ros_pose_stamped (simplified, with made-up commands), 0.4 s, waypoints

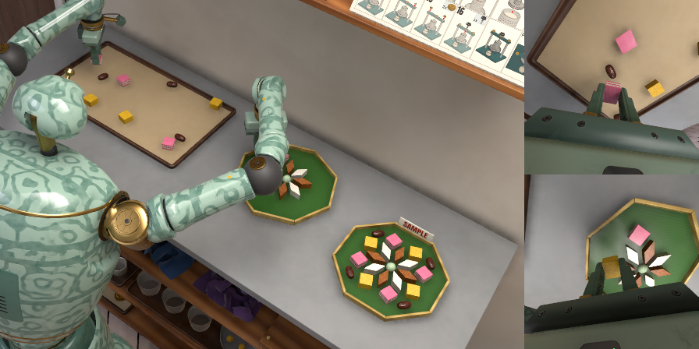R 615 -354 91, 0 0 -100, 54 -84 0, 26. L 709 272 94, 0 1 -100, -91 -42 0, 25. Base. Camera -564 -801 1377, 63 23 -74, 43 -90 8
right_pose: {position: {x: 0.6147, y: -0.3541, z: 0.0912}, orientation: {x: -0.959, y: -0.283, z: 0.002, w: 0.000}}
right_gripper: {position: 0.0261}
left_pose: {position: {x: 0.7089, y: 0.2716, z: 0.0944}, orientation: {x: -0.844, y: 0.537, z: 0.006, w: 0.005}}
left_gripper: {position: 0.0253}
base: {forward: 0.0000, left: 0.0000, turn_left: 0.000}

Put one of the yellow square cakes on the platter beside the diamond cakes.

right_pose: {position: {x: 0.6183, y: -0.3572, z: 0.0396}, orientation: {x: -0.959, y: -0.282, z: 0.004, w: 0.001}}
right_gripper: {position: 0.0246}
left_pose: {position: {x: 0.7090, y: 0.2715, z: 0.0943}, orientation: {x: -0.844, y: 0.537, z: 0.006, w: 0.005}}
left_gripper: {position: 0.0234}
